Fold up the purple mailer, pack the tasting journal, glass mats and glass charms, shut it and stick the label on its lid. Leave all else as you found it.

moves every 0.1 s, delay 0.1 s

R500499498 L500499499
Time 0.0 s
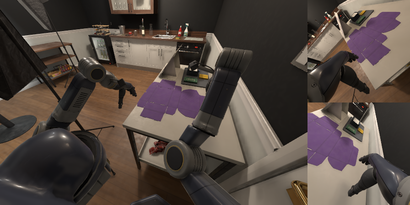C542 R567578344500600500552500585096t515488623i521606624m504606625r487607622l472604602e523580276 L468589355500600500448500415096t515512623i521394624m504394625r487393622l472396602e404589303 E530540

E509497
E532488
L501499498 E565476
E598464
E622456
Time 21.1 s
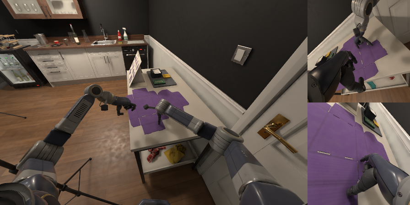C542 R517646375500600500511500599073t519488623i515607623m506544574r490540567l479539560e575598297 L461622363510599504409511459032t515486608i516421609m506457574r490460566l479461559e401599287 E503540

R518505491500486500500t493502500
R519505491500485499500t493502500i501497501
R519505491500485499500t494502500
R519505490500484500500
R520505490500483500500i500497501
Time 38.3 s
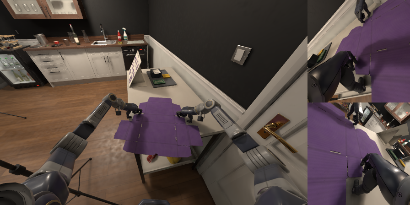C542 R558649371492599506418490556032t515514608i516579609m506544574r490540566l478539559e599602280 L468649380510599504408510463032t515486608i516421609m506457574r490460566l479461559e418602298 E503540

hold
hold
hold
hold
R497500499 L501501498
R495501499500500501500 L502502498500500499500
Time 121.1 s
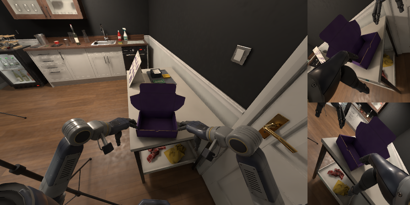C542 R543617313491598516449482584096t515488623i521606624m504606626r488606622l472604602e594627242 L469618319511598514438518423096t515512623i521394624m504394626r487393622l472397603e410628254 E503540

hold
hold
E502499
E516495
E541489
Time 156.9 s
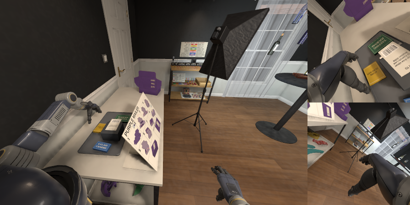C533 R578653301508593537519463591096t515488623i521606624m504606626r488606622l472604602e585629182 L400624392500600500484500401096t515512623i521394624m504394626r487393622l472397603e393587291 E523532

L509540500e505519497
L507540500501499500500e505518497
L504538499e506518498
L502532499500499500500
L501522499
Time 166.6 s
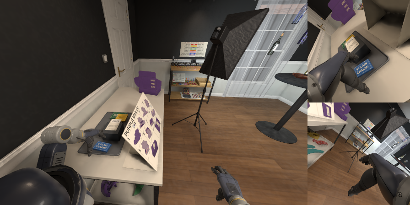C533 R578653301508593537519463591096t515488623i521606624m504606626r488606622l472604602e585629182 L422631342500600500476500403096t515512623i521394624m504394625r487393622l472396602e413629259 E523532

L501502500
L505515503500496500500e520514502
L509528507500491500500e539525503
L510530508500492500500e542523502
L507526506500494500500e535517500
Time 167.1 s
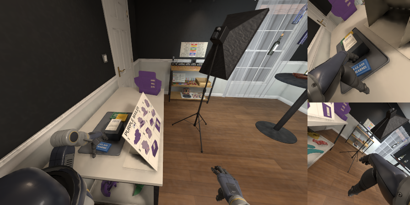C533 R578653301508593537519463591096t515488623i521606624m504606626r488606622l472604602e585629182 L425640345500600500485500401096t515512623i521394624m504394625r487393622l472396602e425636259 E523532

L503521503e528512500
L500515501e522508500
L500508499
L500502499
hold
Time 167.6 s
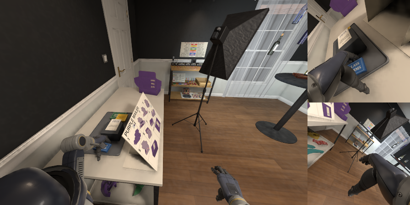C533 R578653301508593537519463591096t515488623i521606624m504606626r488606622l472604602e585629182 L425648346500600500488500401096t515512623i521394624m504394625r487393622l472396602e435640259 E523532

Lt500496501i500504501m500505500r500504500l500520507
Lt500489501i500512501m500513500r500512500l501529507
Lt500485501i500513501m500513500l501525505e504502502
Lt500487500i500512500m500512500r500511500l500509501
Lt500488500i500512500m500512500r500511500l500503500
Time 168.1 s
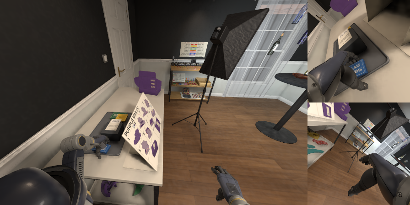C533 R578653301508593537519463591096t515488623i521606624m504606626r488606622l472604602e585629182 L425648346500600500488500401072t515496624i521410625m504409625r487407622l473424609e436640260 E523532

Lt500488500i500512500m500500501r500512500
Lt500488500i500499500m500497500r500511500
Lt500489500r500498500
Lt501500500i500502500m500502500r501500500l500490500
Lt501491499i500510500m500507500r501502500l500491500
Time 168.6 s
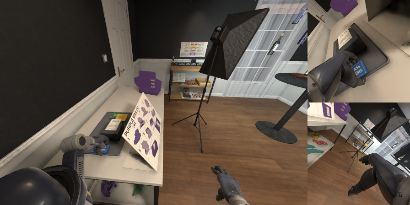C533 R578653301508593537519463591096t515488623i521606624m504606626r488606622l472604602e585629182 L425647346500600500488500401058t515483624i521411625m504408625r487412622l473423609e436640260 E523532

Lt502479495i500517499m500511499r500503500
Lt502469491i499522498m500511498r500504500
Lt502473492m500508499r500505499
Lt502470491i499525497m500512499l500504500
Lm501513498r500505500l500505500
Lt503470490r500506500
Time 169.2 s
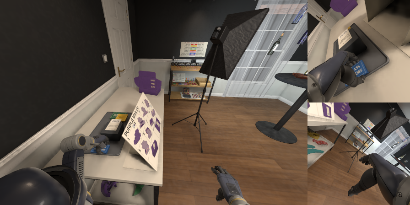C533 R578653301508593537519463591096t515488623i521606624m504606626r488606622l472604602e585629182 L425647346500600500488500401049t515478624i520415625m504415625r487415622l473420609e435640260 E523532

Le505501502
L500501499
hold
Le505502502
hold
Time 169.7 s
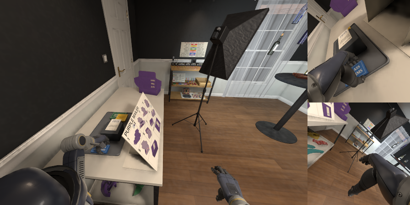C533 R578653301508593537519463591096t515488623i521606624m504606626r488606622l472604602e585628182 L425647346500600500488500401048t516478624i521415625m504415625r487415622l473421609e437640261 E523532

Le506502502
hold
L500501500
L500501501e505501503
L500501501t502469490m500510499
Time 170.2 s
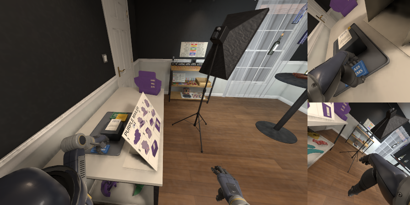C533 R578653301508593537519462591096t515488623i521606624m504606626r488606622l472604602e585629183 L425647347500600500488500401048t516479624i521416626m504416625r487416622l473421609e439641263 E523532

L500501502
L500501502
L500501502
L500502502
L500502503
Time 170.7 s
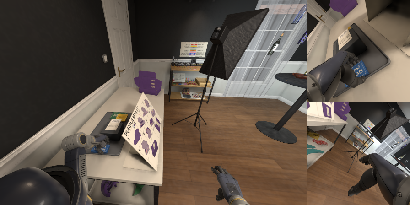C533 R578653301508593537519462591096t515488623i521606624m504606626r488606622l472604602e585629183 L425647348500600499488499401049t516480624i520417626m504417625r487417622l473421609e438641264 E523532

Li500521497r501504500
hold
hold
L500488500
L500473498
L499460498t502466489
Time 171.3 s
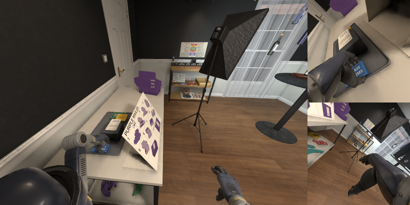C533 R578653301508593537519463591096t515488623i521606624m504606626r488606622l472604602e585629182 L426644347500600499488499401049t516481624i521417626m504417626r488417622l473421609e435640266 E523532

L500453500
L502456508
L504466518
L506481533e480480528
L509493544500499500500e487482528
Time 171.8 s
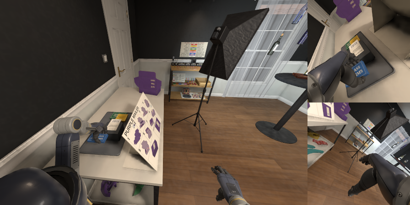C533 R578653301508593537519463591096t515488623i521606624m504606626r488606622l472604602e585629182 L427623356500600500488500401049t516481624i521417626m504417626r488417622l473421609e421629281 E523532

L510499549e494483530
L510500550501499500500e498483531
L510499550e500481530
L510499550e502480531
L510500550e505479531
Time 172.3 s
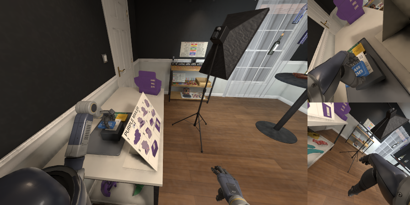C533 R578653301508593537519463591096t515488623i521606624m504606626r488606622l472604602e585629182 L433623380500600499489499401049t516481624i521417626m504417626r488417622l473421609e419618298 E523532

L510500550501499500500e508477531
L510499550e510475531
L510500550e513473531
L510500550
L509502546502499501500
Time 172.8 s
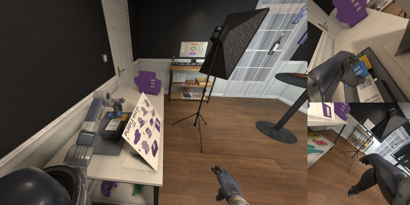C533 R578652301508593537519463591096t515488623i521606624m504606626r488606622l472604602e585628182 L439622408500600499490499401049t516481624i521417626m504417626r488417622l473421609e426603316 E523532

L506515531
L503527514
L500522503
hold
hold
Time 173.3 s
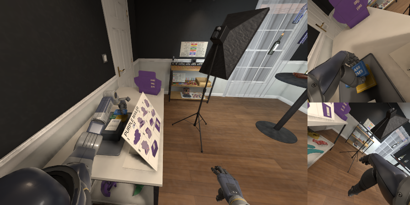C533 R578652301508593537519463591096t515488623i521606624m504606626r488606622l472604602e585628182 L441631419500600500491500400049t516481624i521417626m504417626r488417622l473421609e431601319 E523532

hold
hold
L496499498500499500500 B500500498
L491499495 B501500495
L486499493500498500500 B502499491
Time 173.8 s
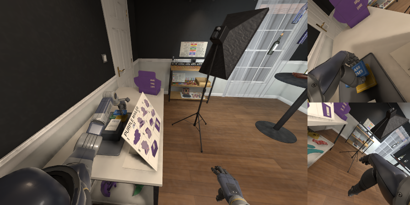C533 R578652301508593537519463591096t515488623i521606624m504606626r488606622l472604602e585628182 L439631419500600500492500400049t516481624i521417626m504417626r488417622l473421609e430601319 E523532

L482499492500497500500 B503499488
L478499489500497500500 B503499485
L474499487500497500500 B504499482
L470499486500496500500 B504498480
L469499485500496500500 B504498479
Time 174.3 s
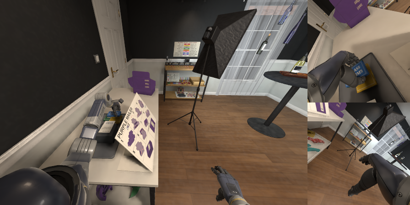C533 R578652301508593537519463591096t515488623i521606624m504606626r488606622l472604602e585628182 L425631413500600500499500400049t516481624i521417626m504417626r488417622l473421609e424604313 E523532

L469499483500496500500e485503488 B505498479
L469498482500496500500 B505499479
L470499483500496500500 B504499479
L472500484499496500500 B504498480
L474498485499496500500 B504498482
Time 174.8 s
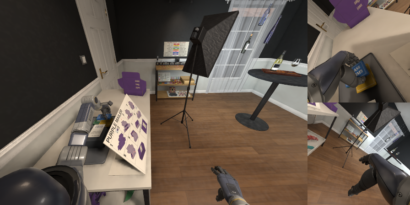C533 R578653301508593537519463591096t515488623i521606624m504606626r488606622l472604602e585628182 L409631405500600500506500400049t516481624i521417626m504417626r488417622l473421609e418607307 E523532

L479498486500497501500 B503499484
L483499488500498501500 B503499487
L487499491500498500500 B502499491
L492499494 B501500494
hold
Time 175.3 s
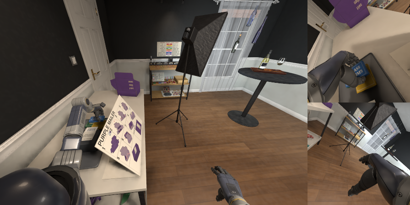C533 R578653301508593537519463591096t515488623i521606624m504606626r488606622l472604602e585628182 L400631401500600500510500400049t516481624i521417626m504417626r488417622l473421609e414608304 E523532

hold
hold
hold
hold
L502509499
L502519498
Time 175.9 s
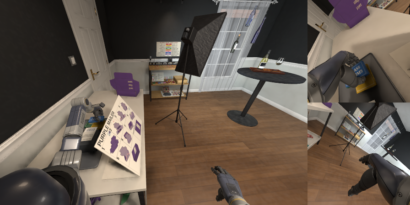C533 R578653301508593537519463591096t515488623i521606624m504606626r488606622l472604602e585628182 L401633401500600500510500400049t516481624i521417626m504417626r488417622l473421609e415609304 E523532

L502521498
L501515499501500500500t501474493i500515498m500506499r500503500
L501507499t500491499i500505500m500502500r500501500
Lt500501500i500499500m500499500r500499500l500499500
Lt500502500i500498500m500498500r500498500l500497500
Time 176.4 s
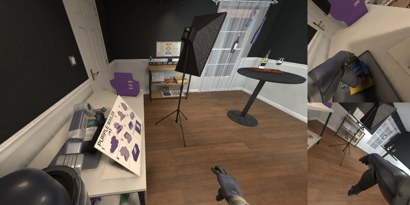C533 R578653301508593537519463591096t515488623i521606624m504606626r488606622l472604602e585628182 L401640401500600500510500400051t515482624i521416626m504416626r488417622l473421609e416612302 E523532

Lt500503500i500497500m500497500r500497500l500496500
Lt500503500i500496500m500496500r500496500l500495500
Lt500516500i500489500m500489500r500489500l500491500
Lt500522500i500482499m500482500r500483500l500486497
Lt500524498i500485498m500484499r500483499l500484494
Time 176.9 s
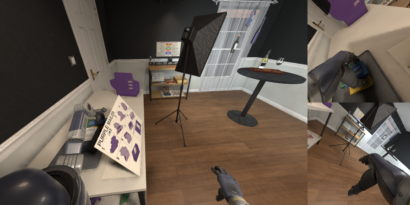C533 R578653301508593537519463591096t515488623i521606624m504606626r488606622l472604602e585628182 L401640400500600500510500400080t515497625i521402626m504403626r487404622l473408608e416612302 E523532

Lt500515498l499488494
hold
Lm500499500l499496498
hold
hold
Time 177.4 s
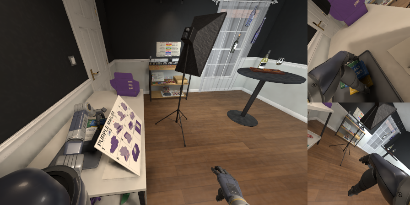C533 R578653301508593537519463591096t515488623i521606624m504606626r488606622l472604602e585628182 L401640400500600500510500400096t515513623i521399626m504394625r487394621l472396603e416612302 E523532

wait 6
L500499498
L499499498
L498499497
L497499497
L497499497
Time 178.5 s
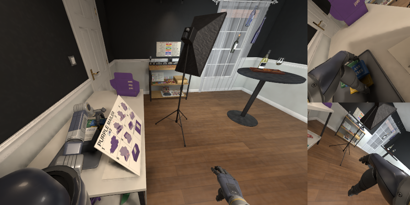C533 R578653301508593537519463591096t515488623i521606624m504606626r488606622l472604602e585628182 L400640400500600500510500400096t515513623i521399626m504394625r487394621l472396602e416612302 E523532

L497499497
L497499496
L497499496
L497499497
L497498497
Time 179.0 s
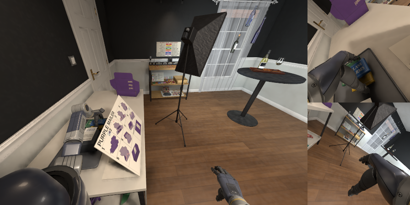C533 R578653301508593537519463591096t515488623i521606624m504606626r488606622l472604602e585628182 L398640399500600500510500400096t515513623i521399626m504394625r487394621l472396602e416613301 E523532

L497498497
L497499497
L497500497
L498503497
L499506497
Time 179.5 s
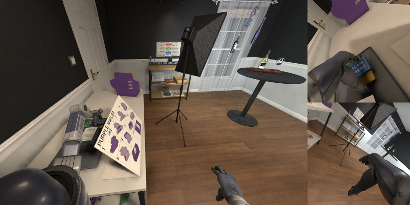C533 R578653301508593537519463591096t515488623i521606624m504606626r488606622l472604602e585628182 L396641398500600500510500400096t515513623i521399626m504394625r487394621l472396602e415613300 E523532

L499508498
L499508498
L500506498i500495498
Li500494498
hold
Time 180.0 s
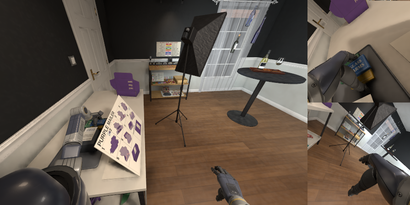C533 R578653301508593537519463591096t515488623i521606624m504606626r488606622l472604602e585628182 L396644397500600500510500400096t515513623i521396625m504394625r487394621l472396602e416614299 E523532

hold
Li501500500
Li500501500
L501498499
L501497499
hold
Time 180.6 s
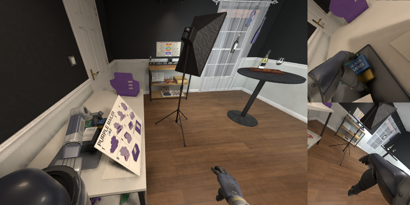C533 R578653301508593537519463591096t515488623i521606624m504606626r488606622l472604602e585628182 L396644397500600500510500400096t515513623i521394624m504394625r487394621l472396602e416614299 E523532

hold
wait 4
Lt500490502i500510502m500506501r500506500l500504502
Lt500483502i500518502m500513501r500513500l501509505
Lt500484501m500512500r500513500
Lt500496500i500498500m500511499r500511500l500506503
